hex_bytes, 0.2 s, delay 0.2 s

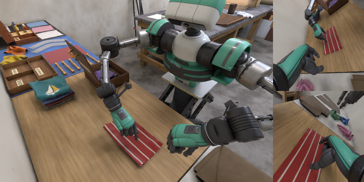R -33 588 432, 5 100 5, 66 0 -75, 59, tips 15 -4 124, 15 97 125, 6 43 74, -10 40 66, -22 39 60. L 137 457 266, -6 100 -6, 87 3 -49, 19, tips 15 -23 125, 15 -71 126, 7 -44 74, -10 -40 66, -21 -39 59. Base. Camera 641, 0 63 78, 100 0 0

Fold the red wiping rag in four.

8028058848028007E5622800800800800800800800800800800800800800800800800800800800800800CBF800800800800800800800800800800800800800800800800800800
